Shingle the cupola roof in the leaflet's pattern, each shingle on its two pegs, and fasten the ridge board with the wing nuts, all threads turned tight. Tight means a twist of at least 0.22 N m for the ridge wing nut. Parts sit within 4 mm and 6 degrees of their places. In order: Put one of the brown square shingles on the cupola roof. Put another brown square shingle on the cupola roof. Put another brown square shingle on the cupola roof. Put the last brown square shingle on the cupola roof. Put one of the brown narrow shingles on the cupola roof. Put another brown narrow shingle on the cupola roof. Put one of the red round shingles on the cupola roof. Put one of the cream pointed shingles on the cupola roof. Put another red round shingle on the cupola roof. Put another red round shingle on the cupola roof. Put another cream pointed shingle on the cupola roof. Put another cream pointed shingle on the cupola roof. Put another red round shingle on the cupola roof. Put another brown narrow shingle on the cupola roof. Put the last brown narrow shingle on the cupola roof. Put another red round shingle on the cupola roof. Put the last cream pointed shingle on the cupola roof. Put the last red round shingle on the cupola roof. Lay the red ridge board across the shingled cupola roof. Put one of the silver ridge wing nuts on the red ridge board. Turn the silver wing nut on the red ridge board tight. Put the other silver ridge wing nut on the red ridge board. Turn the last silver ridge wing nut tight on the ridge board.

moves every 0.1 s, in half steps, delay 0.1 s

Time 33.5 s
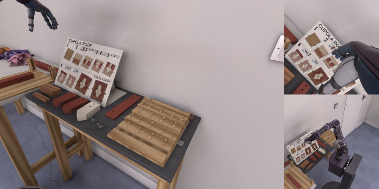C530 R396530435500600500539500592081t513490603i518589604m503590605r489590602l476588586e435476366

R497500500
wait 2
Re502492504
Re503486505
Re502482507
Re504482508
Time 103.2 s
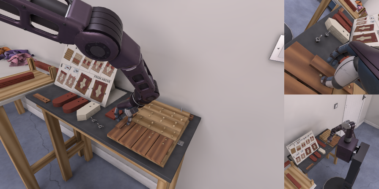C530 R488608380499600501416499555033t512517604i520562605m506562605r492534552l482533548e478516338

R474456510500514500500r500500502l500500501
R447460521500522500500i500501500l500500501
R418476534500532500500
R401492543500538500500
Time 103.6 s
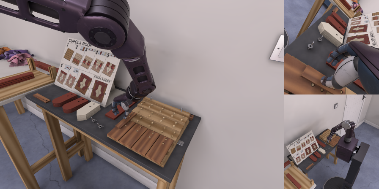C530 R483601383499600501422499562033t512517604i520562605m506562605r492534555l482532549e482507333

R396496547500538500500
R393498550500538500500
R393498550500538500500
R394498548500540500500
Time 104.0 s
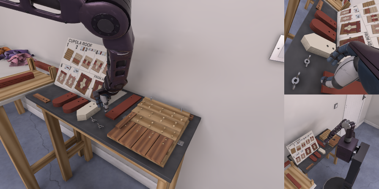C530 R462600392500600500441500581033t512517604i520562605m506562605r492534555l482532550e483503336

R393498547501540498500
R391500549501540498500e473528556
R391500549500538500500e466544552
R394500546500538500500e458548556
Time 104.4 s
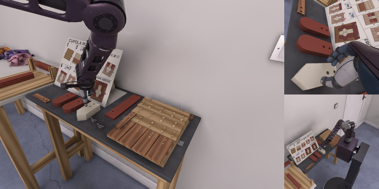C530 R440600403500600501467500594033t512517604i520562605m506562605r492534555l482532550e478506349

R394500548501538498500e447548565
R394500548501540498500e436548569
R391498549500540500500e424548572
R394498548501538498500e415546568
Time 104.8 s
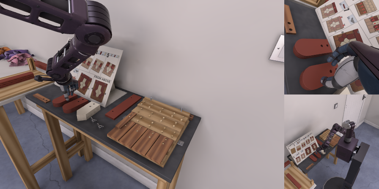C530 R419601413500600500494500600033t512517604i520562605m506562605r492534555l482532550e467516363

R394500548501538498500e404546562
R394500548503540500500e392544557
R391500549501540498500e385538551
R394508548500538500500e375538541
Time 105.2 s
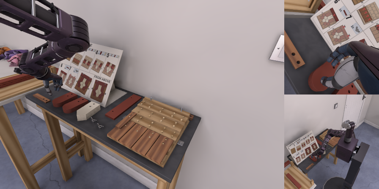C530 R397601423500600500523500597033t512517604i520562605m506562605r492534555l482532550e447525376

R394520548500538500500e363548521
R409528540501534498500e370554498
R435528527501528498500e393546486
R463520514503518500500e432528486
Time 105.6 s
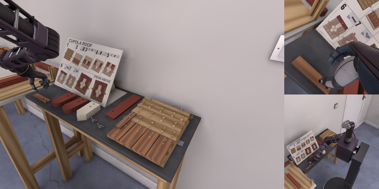C530 R376604432500600499548501588033t512517604i520562605m506562605r492534555l482532550e420535381

R488510506503508500500e471512492
hold
hold
R500500500
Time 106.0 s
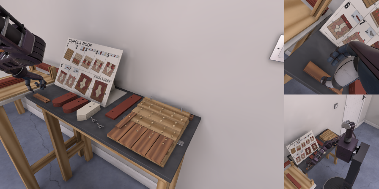C530 R371607434500600500555500583033t512517604i520562605m506562605r492534555l482532550e411538379

hold
hold
R500500500
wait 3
R498508496i500499500
R497516495500498500500e494514488
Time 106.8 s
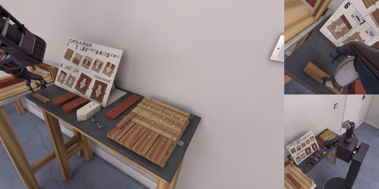C530 R371607435500600500555500584033t512517604i520562605m506562605r492534555l482532550e411538379

R498526496e488522480
R498532499e482524478
R498530499e481520482
R498524499e486514486
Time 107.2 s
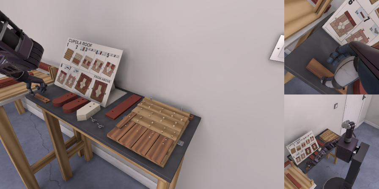C530 R371612434500600500554500584033t512517604i520562605m506562605r492534555l482532550e409542376

R498516499e489510488
R500512500e490510490
R500508500e492508491
R500506500e493506492
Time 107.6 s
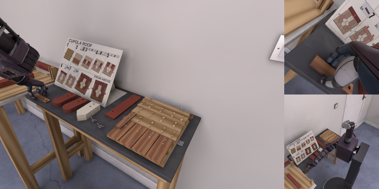C530 R371616434500600500554500584033t512517604i520562605m506562605r492534555l482532550e406544374

Re497504495
Rt501501500
Rm500499500
hold
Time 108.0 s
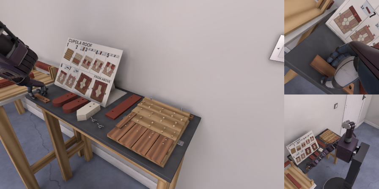C530 R371616434500600500554500584033t512516604i520562605m505562605r492534555l482532550e405545373

hold
Rt501505500i500496500m500495500
R498504499
Ri500496500m500495500
Rt501505500i500496500m500495500
Rt501505500i500496500m500496500
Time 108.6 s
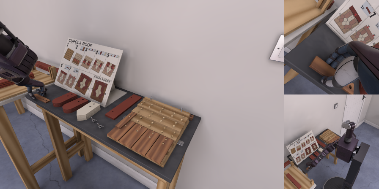C530 R371616434500600500554500584026t512518605i520557605m505556605r492534555l482532550e405545373

Rt501501500i499500500m500499500
Rt501506499i499500500m500499499
Rt502511497i499498499m500497498r500500498l500501498
Rt502514497i500496499m500495498l501500498
Ri500496499r500500498l501500498
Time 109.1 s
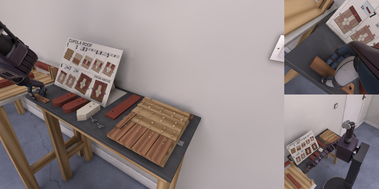C530 R371616434500600500554500584024t512519604i519555605m506555605r492534555l482533549e405545373

Ri500495499m499494498r500500498l501500498
Rr500500498
Rr500500498l500500498
Rr500500498l500500498
R502500501
R502494501r500500498l500501498
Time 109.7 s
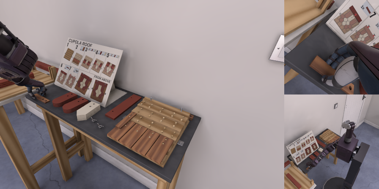C530 R371616434500600500554500584022t512520604i520555605m505555605r492534551l482533546e405545373

R504478498
R506460492500496500500
R518446484500490500500t500512497r500501498l500501499e566490507
R533436472502482501500e601448537
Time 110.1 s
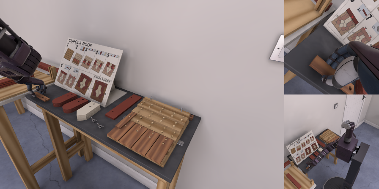C530 R372612433500600500553500585022t513520604i520555605m505555605r492534549l482534544e409545373

R551434456500476500500e618412554
R566438443498474499500e620404540
R574438437496474499500e616420512
R573436435497472500500r499501499l500501500e611420497
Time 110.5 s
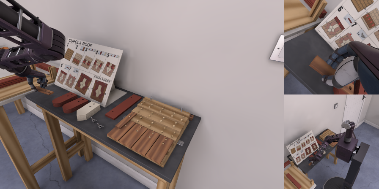C530 R381599426500600502540498592022t512521604i520555605m505555605r492535547l482535543e432531380

R569436437497472500500e601416489
R570436438497472500500e595420474
R569446440497472500500e592434456
R570456438498472499500e592454433
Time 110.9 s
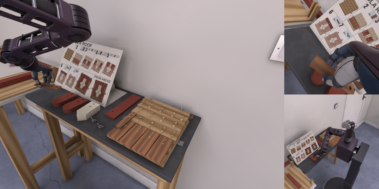C530 R396586413499600501521499598022t512521604i520555605m505555605r491536547l482535543e453516377

R570472438498472499500e587462421
R570486438498472499500e579462415
R567496439499472502500e571468403
R566500440499472502500e565484381
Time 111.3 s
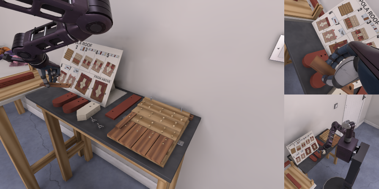C530 R411579400500600501501499600022t512521604i520555605m505555605r491536547l482535543e471507362

R566500440500472500500e555490367
R566500440500472500500e545480367
R569498440500472500500e533472367
R569500440497472500500e519474371
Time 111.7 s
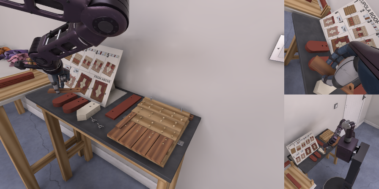C530 R425579388499600500480499598022t512521604i520555605m505555605r491536547l482535543e483503337

R569500440498472499500e507474380
R568500441498472499500e498472393
R564500446500474500500e493472413
R556500453500476500500
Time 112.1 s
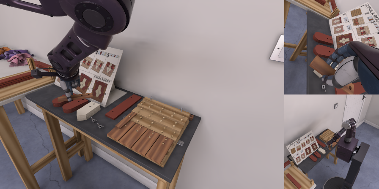C530 R440579375499600499461501592022t512521604i520555605m505555605r491536547l482535543e485497312

R548500459500480500500
R546500462498480499500
R545502460498480499500
R548500456499478502500
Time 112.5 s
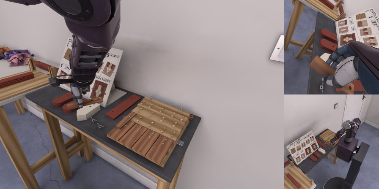C530 R452579366499600499448500585022t512521604i520555605m505555605r491536547l482535543e483493299

R552500455499476502500i499494498m500494498e487494462
R553498453500474500500
R542500464500478500500
R526498477500484500500
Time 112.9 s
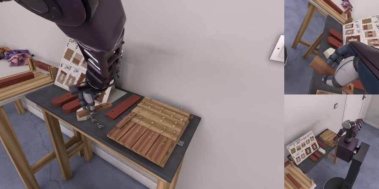C530 R463579356499600499435500576022t512521604i520554605m505555605r491536547l482535543e480492291

R513498490500490500500
Re505496504
hold
hold
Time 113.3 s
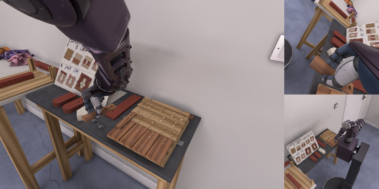C530 R467579353499600499429499571022t512521604i519554605m505555605r491536547l482536543e479492289

hold
R497500500
hold
B500496501
B500489504
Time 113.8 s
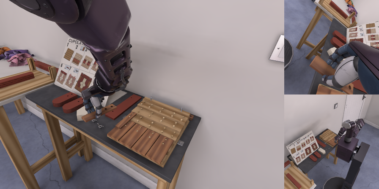C530 R467579353499600499429500571022t512521604i519554605m505555605r491536547l482535543e479492290

B500481508
B501473511
B501465514
B501458516
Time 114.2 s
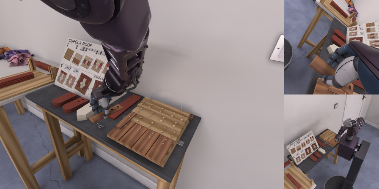C530 R474579352499600499427500569022t512521604i519554605m505555605r491536547l482535543e487492289

B501454518
B501450520
B502446521
B502445521
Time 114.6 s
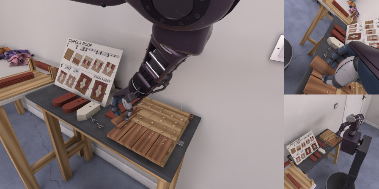C530 R492579351499600499424500565022t512521604i519554605m505555605r491536547l482535543e507492289

B502445522
B501446522
B501448520
B501452519
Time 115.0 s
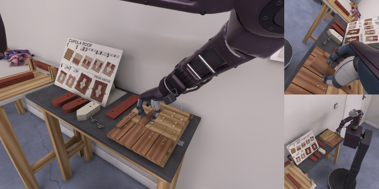C530 R512579351499600499420500559022t512521604i519554605m505555605r491536547l482535543e531492290

B501457517
B501463515
B501469512
B500477509
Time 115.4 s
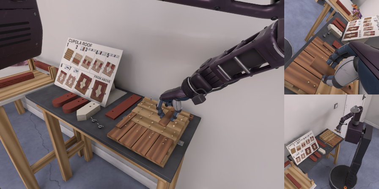C530 R527579352499600499417500555022t512521604i519554605m505555605r491536547l482535543e550492292

B500485506
B500493503
hold
hold
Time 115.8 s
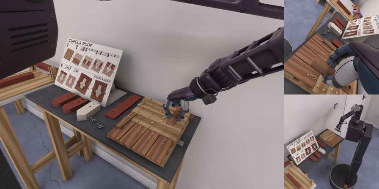C530 R532579352499600499416500554022t512521604i519554605m505555605r491536547l482535543e557492293

hold
hold
hold
hold
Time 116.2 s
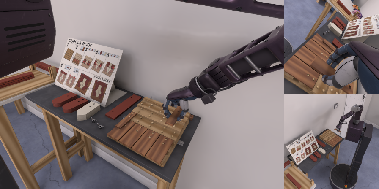C530 R531579352499600499416500554022t512521604i519554605m505555605r491536547l482536543e557492293

hold
hold
R497502500
R498514501e500516500
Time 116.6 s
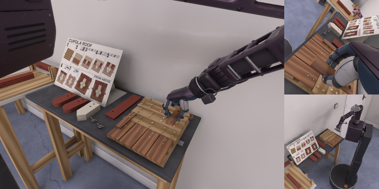C530 R531579352499600499416500554022t512521604i520554605m505555605r491536547l482535543e557492293

R498532501e500534500
R498548501e501546502
R498554501e502548506
R498556501e501548507
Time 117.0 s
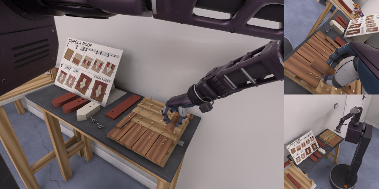C530 R531587352499600499416500554022t512521604i519554605m505555605r491536547l482536543e557497294

R498548501e501546502
R497536500e499544493
R497522500e497536487
hold
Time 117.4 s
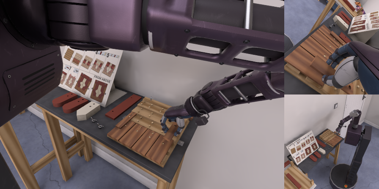C530 R531596352499600499416500554022t512521604i519554605m505555605r491536547l482536543e557507294

hold
hold
hold
hold
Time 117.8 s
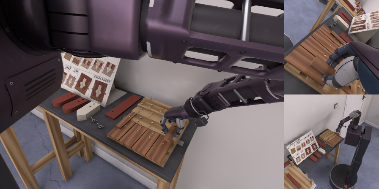C530 R531597352499600499416500554022t512521604i519554605m505555605r491536547l482535543e557509293

R496504501502502499500
R494510502503502497500
R491526502506502498500
R494538502506502498500
R497540503
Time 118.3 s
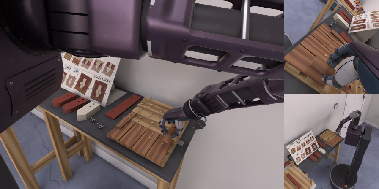C530 R531599353500600501417499555022t512521604i519554605m505555605r491536547l482535543e557510295

R498534501
R497524500
R497518500
R497512500
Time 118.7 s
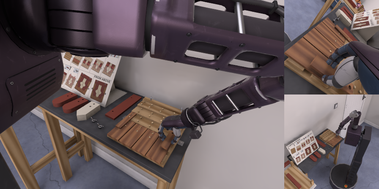C530 R530607353500600503417499556022t512521604i519554605m505555605r491536547l482536543e558511301

R497508500
R497506500
hold
hold
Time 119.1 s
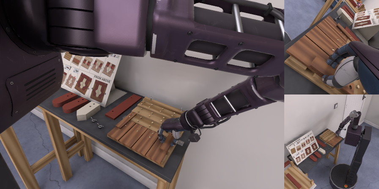C530 R530609353501600503417499556022t512521604i519554605m505555605r491536547l482536543e558512303

hold
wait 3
R497498503
hold
hold
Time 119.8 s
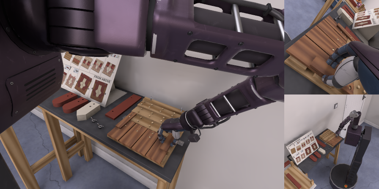C530 R530609353501600503417499556022t512521604i519554605m505555605r491536547l482535543e558512303

hold
Rt500506499i499497499m500497499
Rt499500500i500499500m500499500
Rt500498500i500502500m500502500
Rt500496500i500504500m500505500
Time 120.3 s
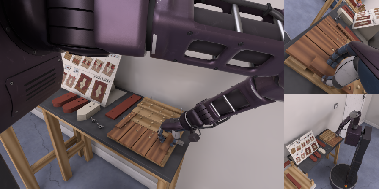C530 R530609353501600503417499556024t511519604i519555605m505555605r491536547l482535543e558512303

Rt501491500i500512500m500513500r500500501l500500501
Rt501483500i500519501m500520500r501497503l501498504
Rt501487500m500516500r500498505l500499503
Rr500499503l501498504
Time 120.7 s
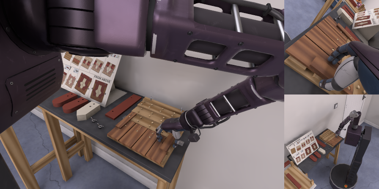C530 R530609353501600503417499556051t512507605i519570606m505571605r492534549l482534545e558512303

Rr500500502l500500502
Rr500501503
Rl500500501
Rr500500503l500500501
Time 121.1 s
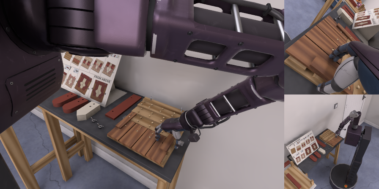C530 R530609353501600503417499556061t513502604i519575606m505576605r492534553l482534548e558512303

R497492500l500500501
R497482500l500500501
R491476505r500500501
R478474510
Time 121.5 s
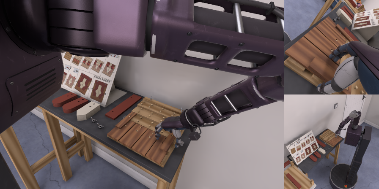C530 R530607353501600503417499556061t513502604i519575606m505576605r492534555l482534549e558511302

R456478522
R431488538e501508533
R409496550500502500500e500520557
R399498553e499524568
